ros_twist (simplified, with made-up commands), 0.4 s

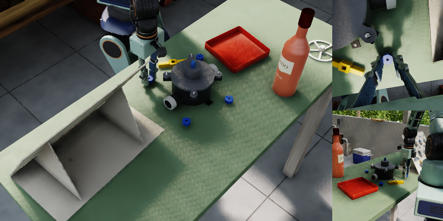R 192 -349 31, 0 -1 -100, -34 -94 1, 25. Camera 590 -1219 992, -23 60 -77, 93 36 0

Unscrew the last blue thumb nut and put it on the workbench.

twist: {linear: {x: 0.000, y: 0.001, z: -0.014}, angular: {x: -0.01, y: 0.00, z: -0.01}}
gripper: {position: 0.040}
